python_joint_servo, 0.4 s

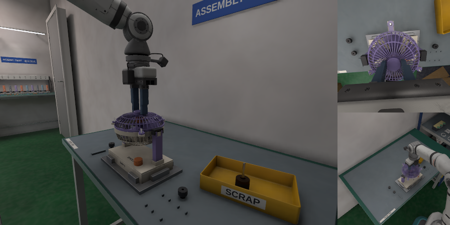R joints 32 14 102 0 64 -17, 467 -255 188, 0 0 -100, -26 -97 0, 35. Torso joints 372. Base. Camera 98 -593 275, 83 53 -19, 54 -84 1
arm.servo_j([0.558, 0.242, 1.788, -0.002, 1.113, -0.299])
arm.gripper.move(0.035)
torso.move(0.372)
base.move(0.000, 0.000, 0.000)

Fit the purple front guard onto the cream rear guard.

arm.gripper.move(0.048)
